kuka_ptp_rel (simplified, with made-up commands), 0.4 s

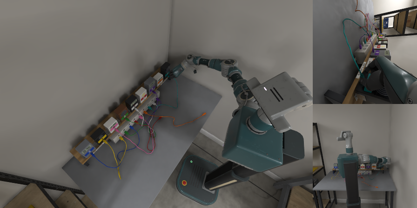R joints 51 67 -71 49 -29 57 28, 576 -502 126, 67 -4 -74, 7 100 1, 0, tips 16 36 124, 17 57 126, 7 45 63, -10 43 56, -22 42 51. Torso joints 814. Base. Camera 291 403 1119, 23 -50 -83, -91 -42 0

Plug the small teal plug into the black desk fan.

PTP_REL {A1 0.38, A2 0.03, A3 -0.34, A4 0.57, A5 -1.23, A6 -1.11, A7 0.51}
SET_thumb({thumb_x -1.2, thumb_y -1.0, thumb_z 0.7})
